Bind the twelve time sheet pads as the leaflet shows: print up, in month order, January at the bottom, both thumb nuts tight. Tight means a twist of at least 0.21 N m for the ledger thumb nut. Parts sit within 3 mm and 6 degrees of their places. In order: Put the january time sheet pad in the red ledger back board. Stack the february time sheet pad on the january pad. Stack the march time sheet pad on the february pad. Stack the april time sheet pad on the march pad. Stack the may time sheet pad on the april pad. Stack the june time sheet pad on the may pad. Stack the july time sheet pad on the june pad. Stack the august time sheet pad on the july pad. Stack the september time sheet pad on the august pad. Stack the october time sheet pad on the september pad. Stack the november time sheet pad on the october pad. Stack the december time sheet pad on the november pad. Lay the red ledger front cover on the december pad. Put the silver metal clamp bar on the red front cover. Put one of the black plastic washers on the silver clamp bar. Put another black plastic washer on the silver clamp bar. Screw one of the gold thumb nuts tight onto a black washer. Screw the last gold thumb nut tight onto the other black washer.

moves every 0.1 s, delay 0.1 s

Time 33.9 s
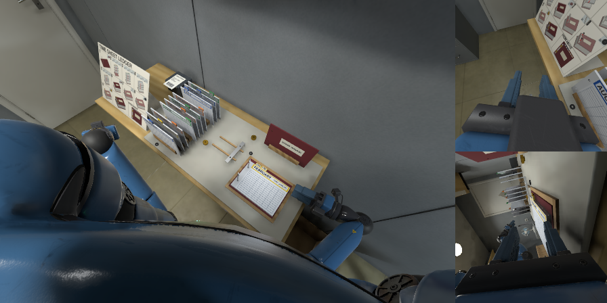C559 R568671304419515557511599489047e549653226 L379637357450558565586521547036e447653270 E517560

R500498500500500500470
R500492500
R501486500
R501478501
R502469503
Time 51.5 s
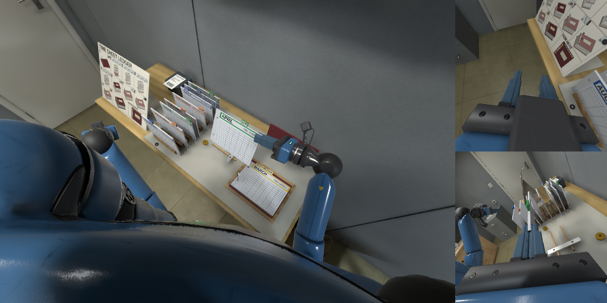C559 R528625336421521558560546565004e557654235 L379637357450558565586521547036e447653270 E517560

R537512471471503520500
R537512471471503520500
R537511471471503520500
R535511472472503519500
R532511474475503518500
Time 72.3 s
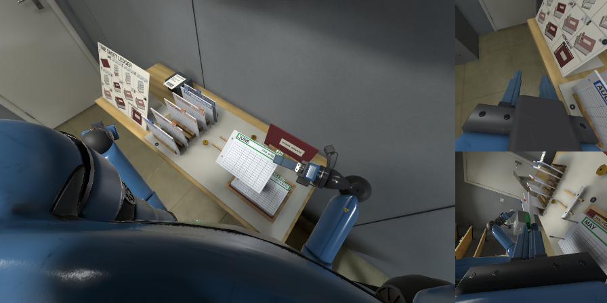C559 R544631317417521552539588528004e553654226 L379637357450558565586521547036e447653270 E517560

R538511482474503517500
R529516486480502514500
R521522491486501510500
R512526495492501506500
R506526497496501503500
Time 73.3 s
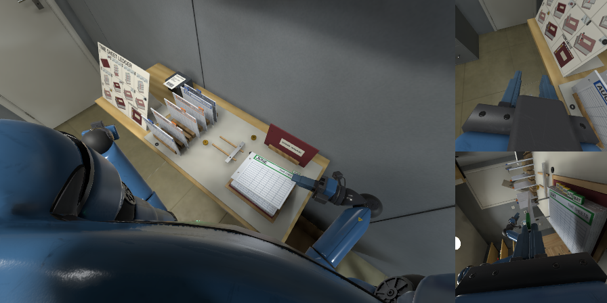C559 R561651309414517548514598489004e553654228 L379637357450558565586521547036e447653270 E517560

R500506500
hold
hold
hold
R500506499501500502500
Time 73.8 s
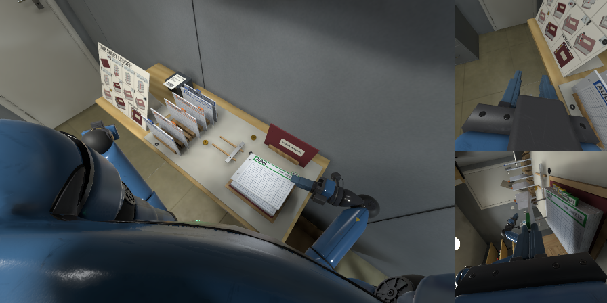C559 R561653309414517548514598489004e552654227 L379637357450558565586521547036e447653270 E517560

R500513499
R500518500502500502500
R501521500502500503500
R501523499502500503500
R500522499502500502500
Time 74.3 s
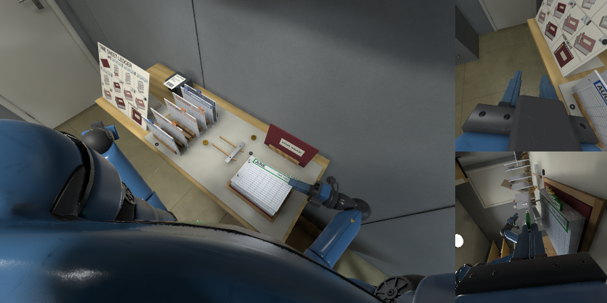C559 R561662309414512549510599492004e552654227 L379637357450558565586521547036e447653270 E517560

R500518500501500502500
R500513500501500502500
R500506499
hold
R500500500
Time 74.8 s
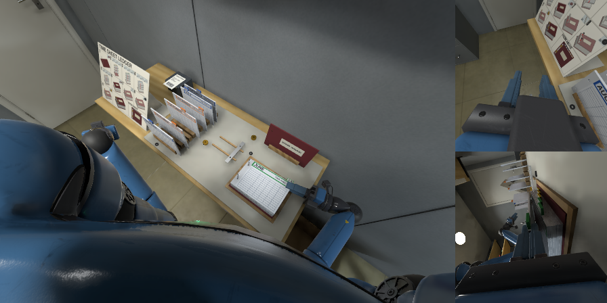C559 R561669308413509549507600494004e552654227 L379637357450558565586521547036e447653270 E517560

hold
R500499500500500500513
hold
hold
hold
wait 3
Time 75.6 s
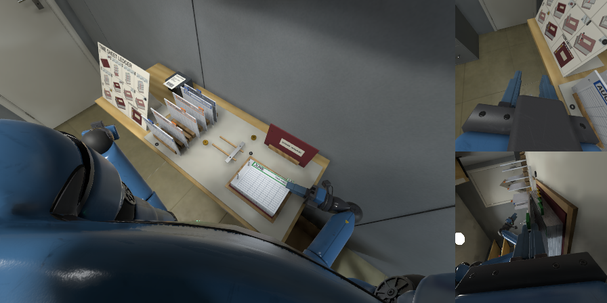C559 R561669309413510549508600494004e552654227 L379637357450558565586521547036e447653270 E517560

hold
R501500499
R508499495500503500500
R514496491500506500500
R516490490500507500500
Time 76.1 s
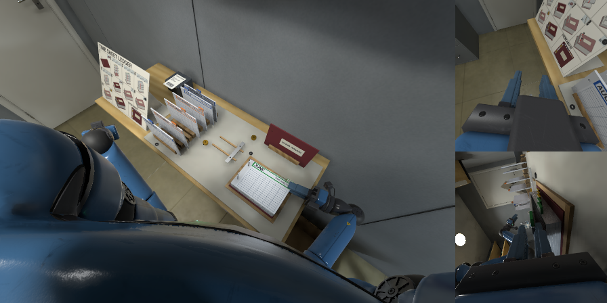C559 R563669307415510552508600494017e552654227 L379637357450558565586521547036e447653269 E517560

R515482492500506500500
R511469497
R505458504
R497449513503500498500
R489447521507499495500
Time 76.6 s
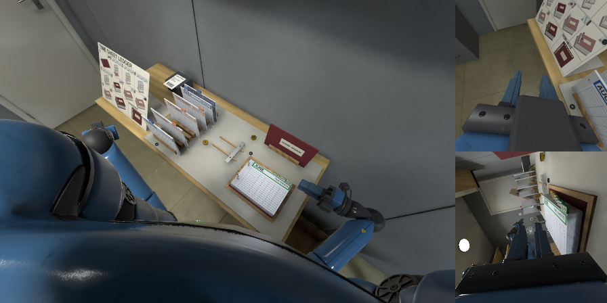C559 R569653306419510558508599494017e551654227 L379637357450558565586521547036e447653270 E517560

R476458531512498491500
R465471541517498487500
R457482547520498485500
R452488550522497483500
R451490552523497483500
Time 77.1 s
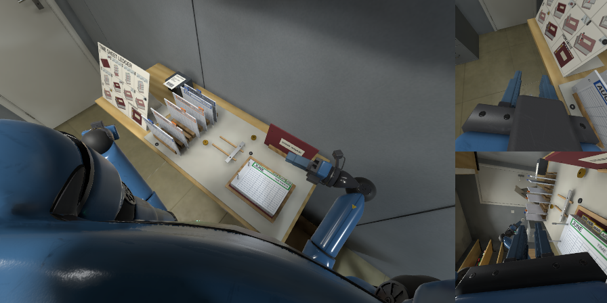C559 R552635327419513557530593521017e556654230 L379637357450558565586521547036e447653270 E517560

R451490553523498483500
R451491553523498482500
R450491552523498481500
R450491552523498482500
R450491553523498482500
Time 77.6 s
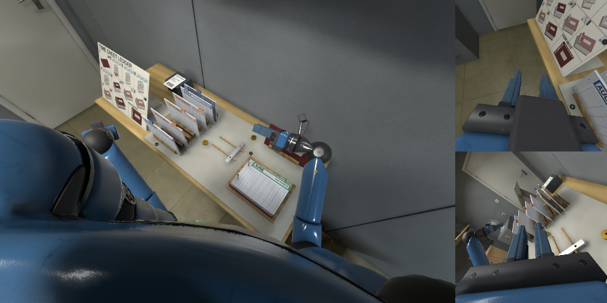C559 R525630356421516559555561558017e559652246 L379637357450558565586521547036e447653270 E517560

R451490553522498482500
R452491551522497482500
R455494546520498484500
R459498541517499486500
R463508537513499489500
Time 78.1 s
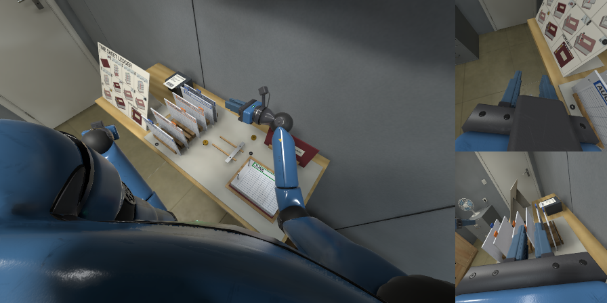C559 R500626383423517561564515576017e553644270 L379637357450558565586521547036e447653269 E517560

R466519532509499492500
R471528525505500495500
R477532519
R483530513
R488526509
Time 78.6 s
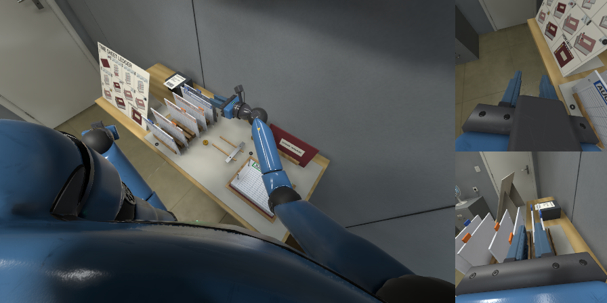C559 R485637398424517562563500577017e545636283 L379637357450558565586521547036e447653269 E517560

R491525506
R492523505
R494520505
R495516504
R497509502
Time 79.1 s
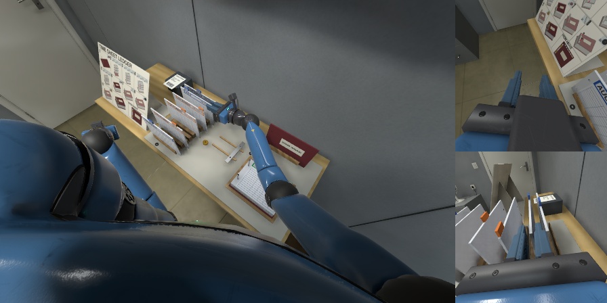C559 R480649402424517563564500577017e543633287 L379637357450558565586521547036e447653270 E517560

R499503500
hold
hold
R500500500500500500483
hold
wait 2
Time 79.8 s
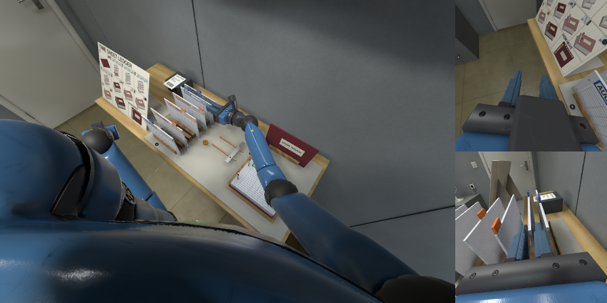C559 R480651402424518563564500577010e542632288 L379637357450558565586521547036e447653270 E517560

hold
hold
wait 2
R501490498
R503479497
R506466495
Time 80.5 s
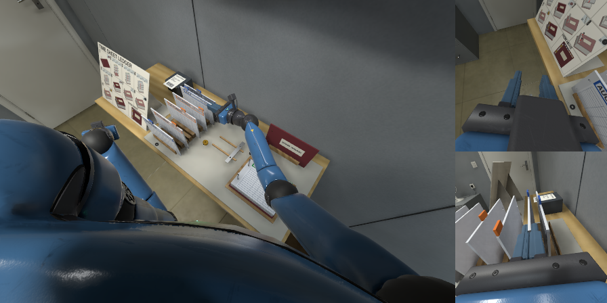C559 R480648401424518563564500577004e542632287 L379637357450558565586521547036e447653269 E517560

R511460491
R521463483
R531471475
R540478468
R548482462
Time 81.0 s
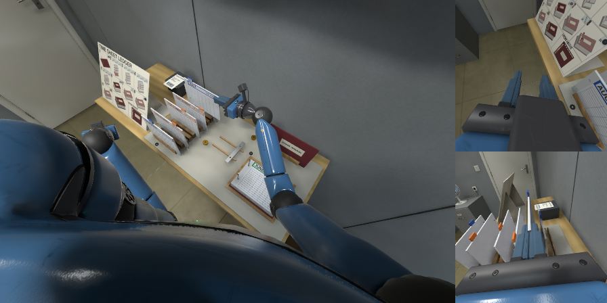C559 R491631392424518563564500577004e547638280 L379637357450558565586521547036e447653269 E517560

R552484458
R553483457
R549485460
R543487464499500502500
R537493465494500506500
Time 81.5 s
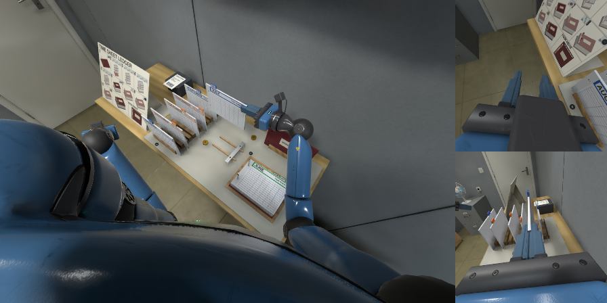C559 R519622370424518563564500577004e557647263 L379637357450558565586521547036e446653270 E517560

R533499464488501509500
R530505462480502514500
R527509460475502518500
R526511459473502520500
R527511459471503520500
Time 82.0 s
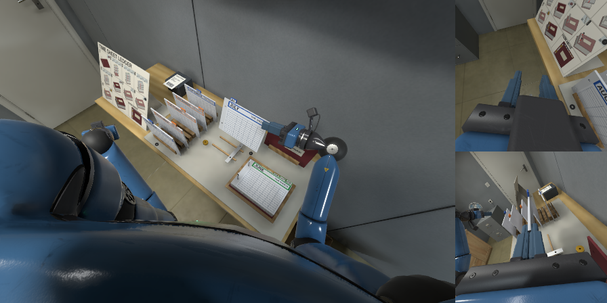C559 R536624349422521559562540568004e561651249 L379637357450558565586521547036e447653270 E517560

R527512458471503520500
R527512458471503520500
R527511458471503520500
R526511458471503520500
R525511460472502520500
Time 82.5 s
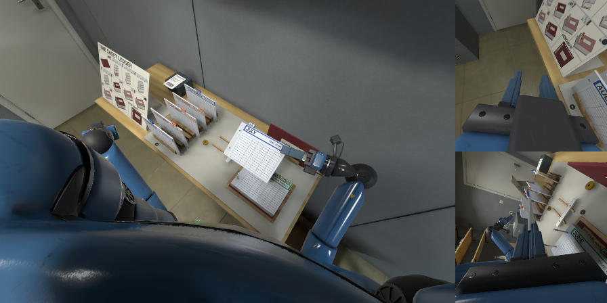C559 R550631325418521553540587527004e559653236 L379637357450558565586521547036e447653270 E517560

R523512463475502518500
R519516471480502514500
R513521480486501510500
R507526489492500506500
R503527495496500504500
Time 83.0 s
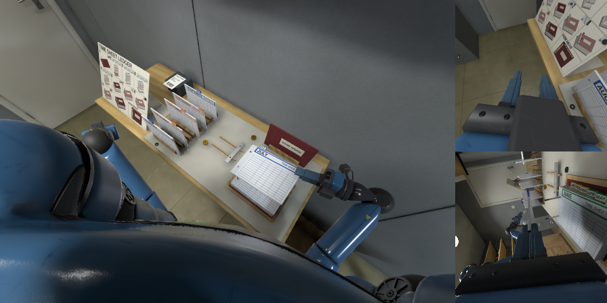C559 R560640309414518548516598491004e555654230 L379637357450558565586521547036e447653270 E517560

R501523499
R500518500
R500513500
R500510499
R500508499
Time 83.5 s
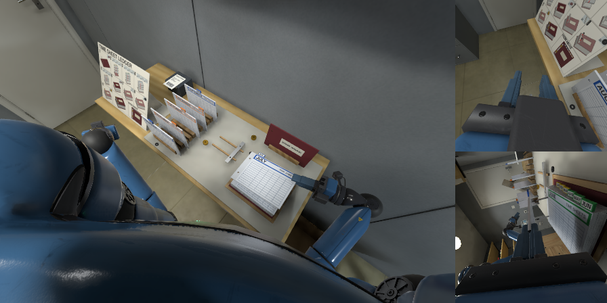C559 R561650309414517548514598489004e553654228 L379637357450558565586521547036e447653270 E517560

R500506500
R500503500
hold
R500500500
hold
R500500500
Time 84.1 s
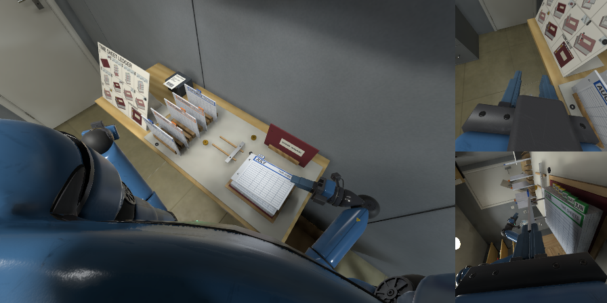C559 R561653309414517548514598489004e552654227 L379637357450558565586521547036e447653270 E517560

R500505500501500501500
R501511499501500502500
R501516499502500503500
R500520500502500503500
R500521499502500503500
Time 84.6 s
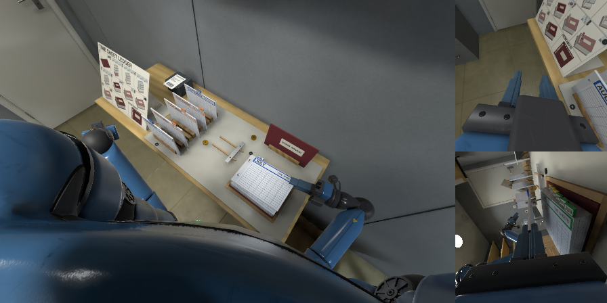C559 R561659308413514548511599491004e552654227 L379637357450558565586521547036e447653270 E517560

R500520499502500502500
R500517499501500502500
R500512499501500502500
R500506500
R500501500
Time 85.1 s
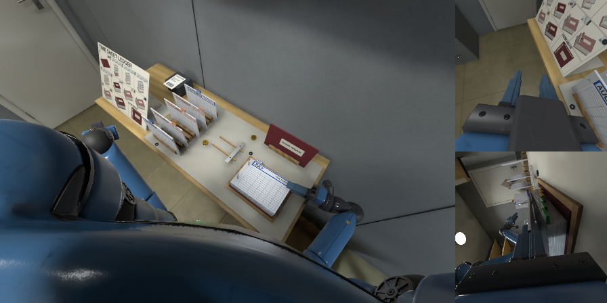C559 R561668308413509549507600494004e552654227 L379637357450558565586521547036e447653270 E517560

hold
hold
R500499500500500500513
hold
hold
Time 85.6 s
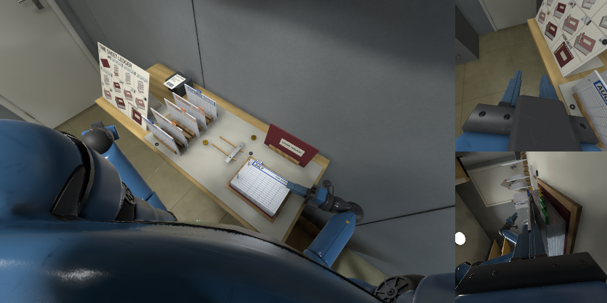C559 R561668308413510549508600494004e552654227 L379637357450558565586521547036e447653270 E517560

hold
R501500499
R507499495500503500500
R514497491500506500500
R516491490500507500500
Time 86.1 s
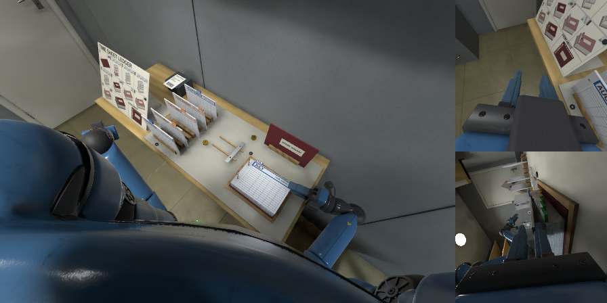C559 R563668307415510551507600494017e552654227 L379637357450558565586521547036e447653269 E517560

R515484492500506500500
R511473497
R505462502501501500500
R496453507503500498500
R486450511505499496500
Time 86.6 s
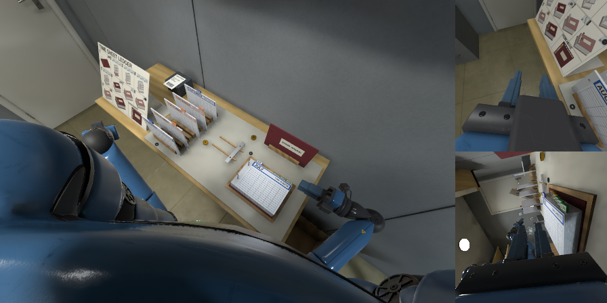C559 R569653305419510558508600494017e550654227 L379637357450558565586521547036e446653270 E517560

R469459514510498493500
R453473517515498489500
R442486519518498486500
R437493519520498485500
R435496519520498485500
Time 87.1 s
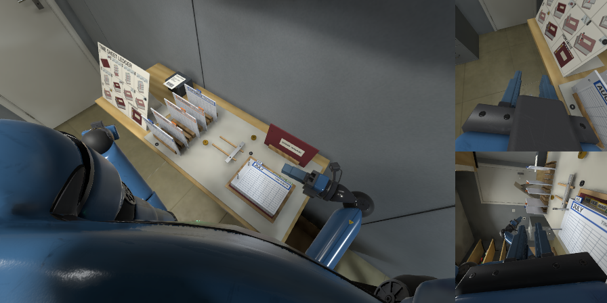C559 R546637315419513557527594518017e548653221 L379637357450558565586521547036e447653270 E517560

R435496519520498484500
R435496519521497484500
R434496520521497484500
R434496520520498484500
R433496520521498484500
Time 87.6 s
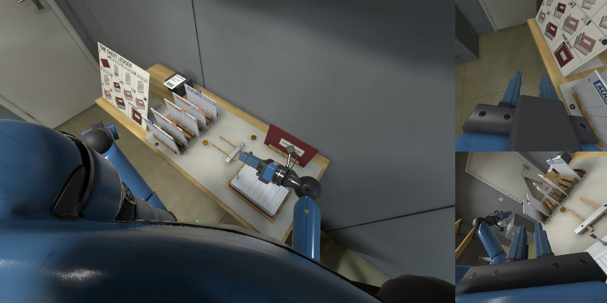C559 R510635326420515558551569552017e554653216 L379637357450558565586521547036e446653270 E517560

R434496520521497484500
R434496520520497483500
R435496519520498484500
R439496518519498485500
R446497516516498487500
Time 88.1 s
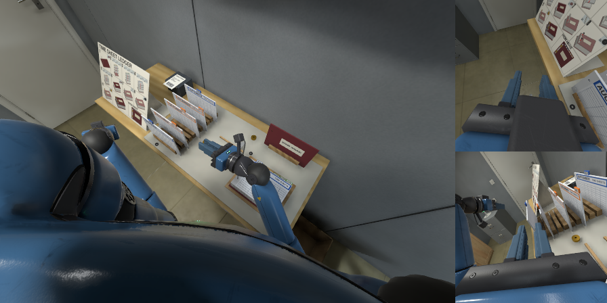C559 R475633337423517561563528572017e554654233 L379637357450558565586521547036e447653270 E517560

R453499515514498489500
R458505515511498491500
R462510517508499493500
R467515518505500496500
R473519518502500498500
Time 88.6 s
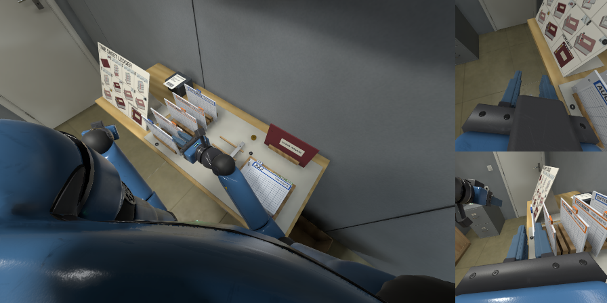C559 R451634347424517563564501577017e542651248 L379637357450558565586521547036e447653270 E517560

R481521514
R487522510
R491523506
R493521505
R494519504
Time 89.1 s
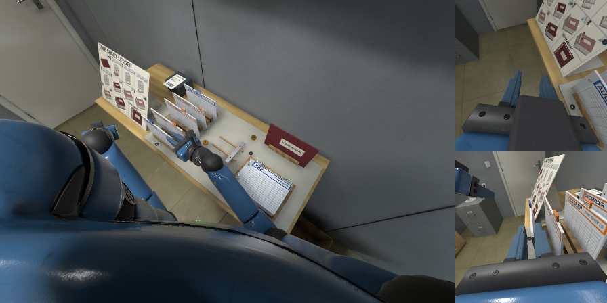C559 R443646354424517563564500577017e536648254 L379637357450558565586521547036e447653270 E517560

R495516504
R497509502
hold
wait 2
R500500500500500500483
hold
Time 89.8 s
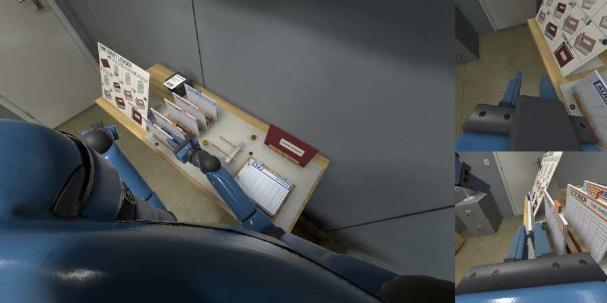C559 R441651355424517563564500577017e535648256 L379637357450558565586521547036e447653270 E517560

hold
hold
hold
hold
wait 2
R502490499
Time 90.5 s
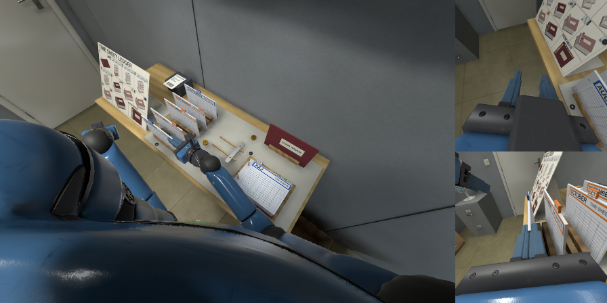C559 R441651355424517563564500577004e535648256 L379637357450558565586521547036e447653270 E517560

R503479497
R506466495
R511459491
R521463483
R530473475
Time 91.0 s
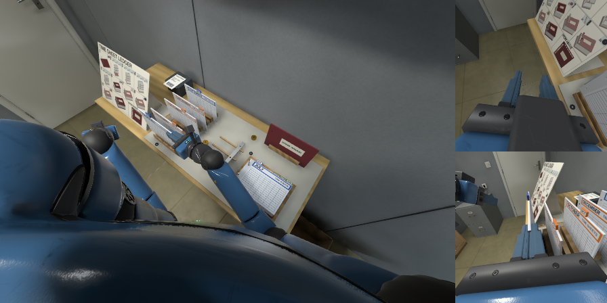C559 R445636352424518563564500577004e536648255 L379637357450558565586521547036e447653269 E517560

R541479467
R549482462
R553483458
R553483457
R549485461500500501500
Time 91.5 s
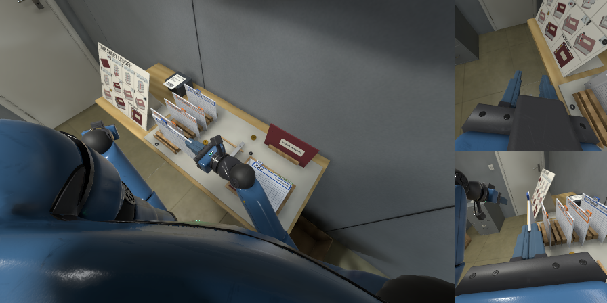C559 R470625331424518563564500577004e550653238 L379637357450558565586521547036e447653270 E517560

R545487466499500502500
R544493474494501505500
R545499482488501509500
R549506489480502514500
R553510494475503517500
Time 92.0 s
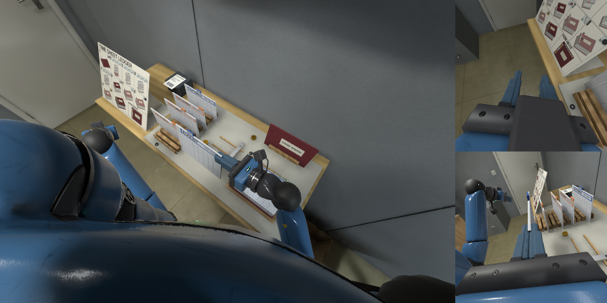C559 R495622316423519561563517575004e560653217 L379637357450558565586521547036e447653270 E517560

R555511495472504519500
R556511496471504520500
R556512496471504520500
R557512496471504520500
R557512496471504520500
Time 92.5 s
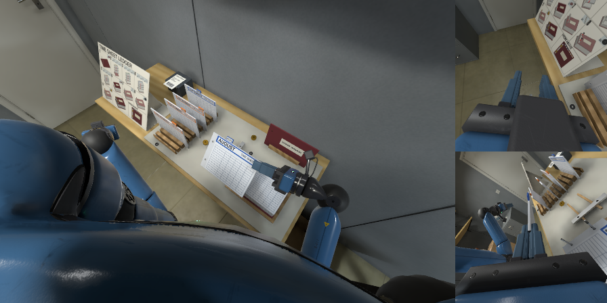C559 R526628312419521555551572547004e550652212 L379637357450558565586521547036e447653270 E517560

R557512496471503520500
R555511496472503519500
R550511496474503518500
R539516497480503514500
R527521498486502510500
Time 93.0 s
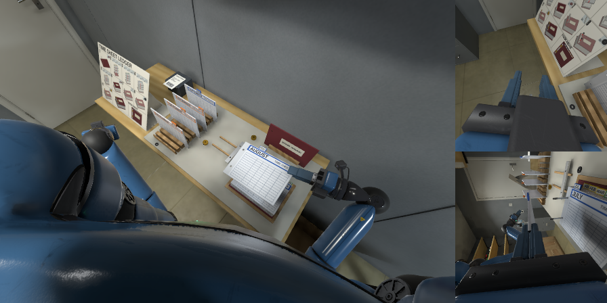C559 R554635309415518549521598500004e552654226 L379637357450558565586521547036e446653269 E517560

R515525499491501506500
R507527500
R503523500499500501500
R501518500
R501514500
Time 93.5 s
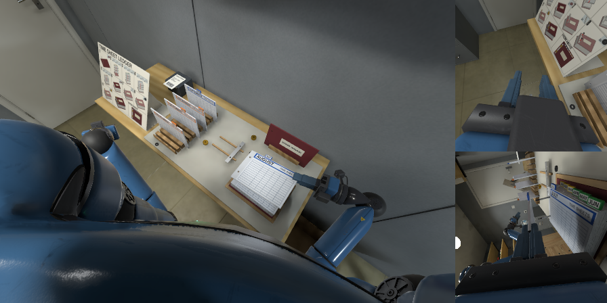C559 R561648309414517548514598489004e553654228 L379637357450558565586521547036e447653270 E517560

R500510500
R500508500
R500506499
R500503500
hold
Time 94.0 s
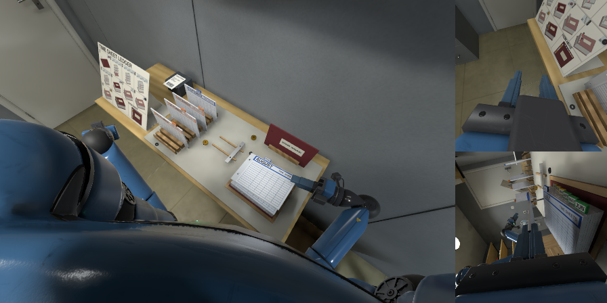C559 R561653309414518548514598489004e552654227 L379637357450558565586521547036e447653270 E517560

R500499500500500501500
hold
R500501499
R500508499501500502500
R500516500502500503500
R501522500502500503500
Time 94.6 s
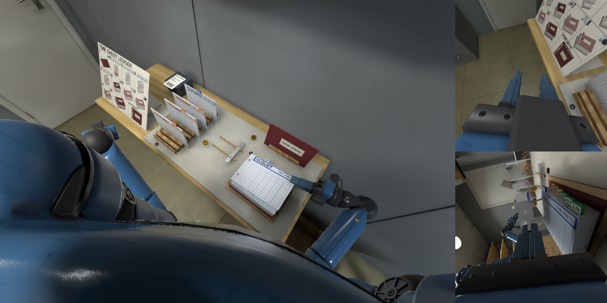C559 R561656309414515548512599490004e552654227 L379637357450558565586521547036e447653270 E517560

R501524499502500503500
R500522499502500503500
R500517499502500503500
R500508500
R500502500
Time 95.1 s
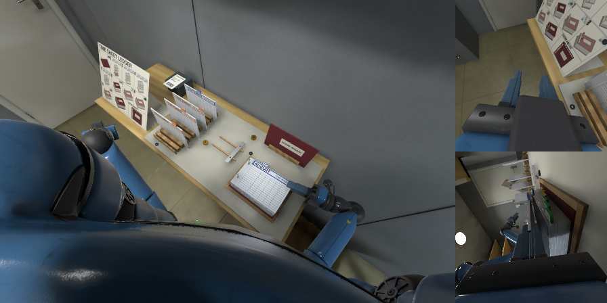C559 R561667308413509549507600494004e552654227 L379637357450558565586521547036e447653270 E517560

hold
hold
R500499500500500500513
hold
hold
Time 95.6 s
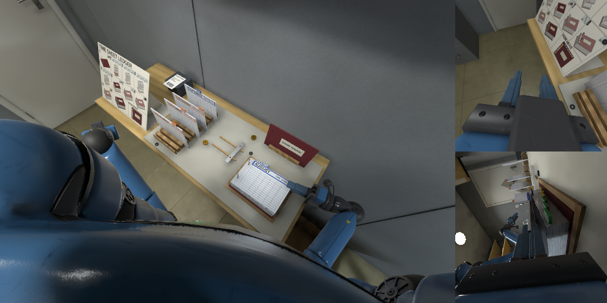C559 R561667308413510549508600494004e552654227 L379637357450558565586521547036e447653270 E517560

hold
R501499499
R507499495500503500500
R514497490500506500500
R517490489500507500500
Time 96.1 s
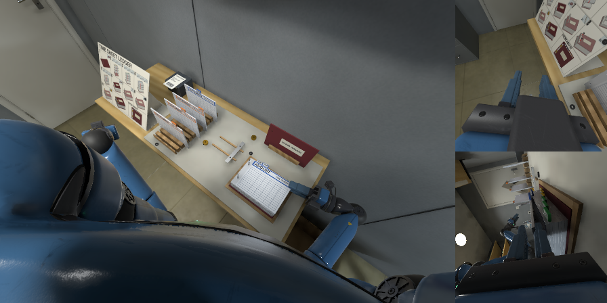C559 R563667307415510552507600494017e552654227 L379637357450558565586521547036e447653269 E517560

R516482492500506500500
R510469498500504500500
R504458505501501500500
R496452515504499497500
R488452525508499494500
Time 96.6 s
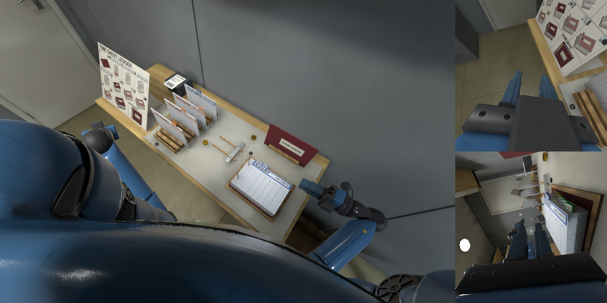C559 R569651306419510558508600494017e550654227 L379637357450558565586521547036e447653270 E517560

R476463535512498491500
R467476543517498487500
R460485549520498485500
R456489553521497483500
R454490555522497483500
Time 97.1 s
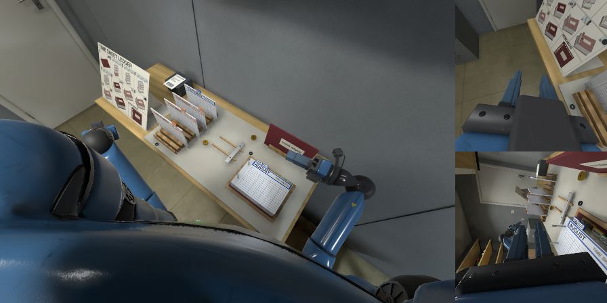C559 R552635329419513557530593522017e556654232 L379637357450558565586521547036e447653270 E517560

R454491555523498483500
R454491555523498482500
R454491555522498482500
R454491556522498482500
R454491556523498482500
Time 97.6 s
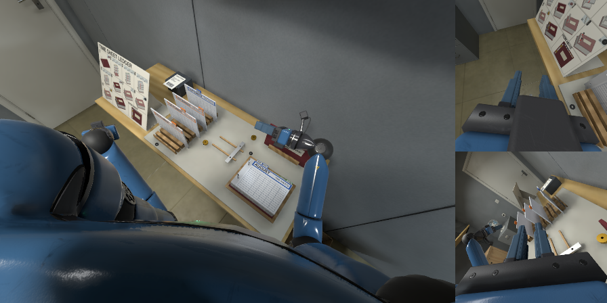C559 R528630359421516559554561558017e560651250 L379637357450558565586521547036e447653270 E517560

R454491555523498482500
R454491554522498482500
R458493550519498483500
R462498544517499486500
R465509538513499489500
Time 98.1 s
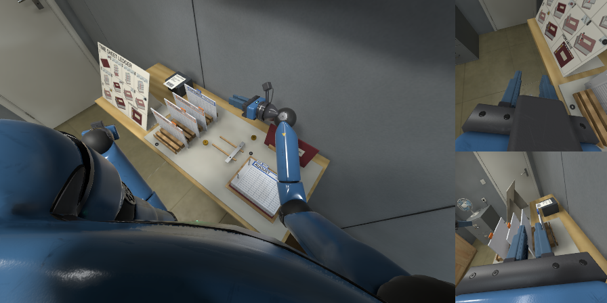C559 R504625388423517561563515576017e554642274 L379637357450558565586521547036e447653269 E517560

R467520533509499492500
R472528526505500496500
R478532519
R484530513
R489526509
